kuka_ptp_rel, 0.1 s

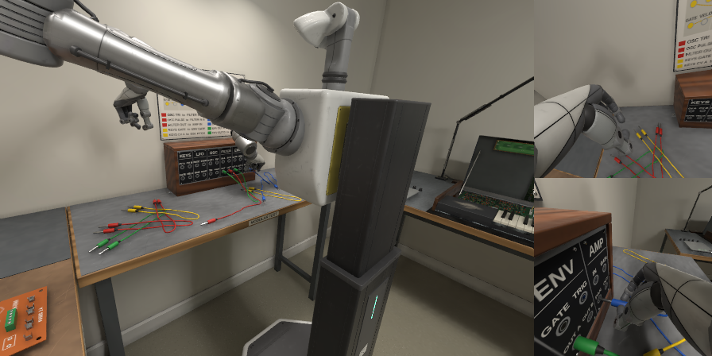R joints 87 37 -97 98 -122 101 5, 619 -162 79, 51 -3 -86, -5 -100 0, 0, tips 18 39 122, 19 63 124, 7 48 67, -11 47 60. L joints 116 108 -102 123 -98 64 -106, 502 376 334, 13 -23 -96, -88 -47 0, 5, tips 17 -35 122, 19 -66 123, 7 -47 80, -11 -43 71. Torso joints 749. Base. Camera -349 582 451, 71 -63 -32, -65 -76 6

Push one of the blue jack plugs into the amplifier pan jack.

R: PTP_REL {A1 0.02, A2 -0.05, A3 0.02, A4 -0.38, A5 -0.03, A6 -0.15, A7 -0.31}
R: GRIP(0.0)
L: GRIP(4.8)
